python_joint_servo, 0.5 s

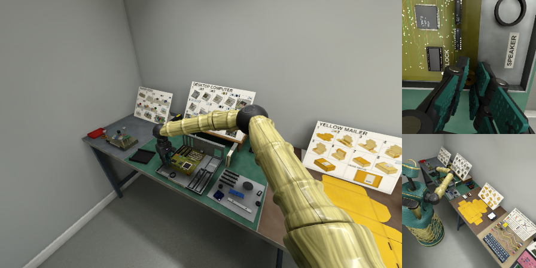R joints 96 11 64 76 -77 -68 -155, 834 84 45, 0 0 -100, -59 81 0, 13. Torso joints 722. Base. Head -10 35. Camera 137 -15 728, 81 -14 -57, -17 -98 0
arm.servo_j([1.678, 0.196, 1.122, 1.324, -1.348, -1.187, -2.712])
arm.gripper.move(0.013)
torso.move(0.722)
base.move(0.000, 0.000, 0.000)
head.move(-0.174, 0.612)

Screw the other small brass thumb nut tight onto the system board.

arm.servo_j([1.711, 0.175, 1.062, 1.317, -1.293, -1.153, -2.334])
arm.gripper.move(0.000)
head.move(-0.172, 0.611)
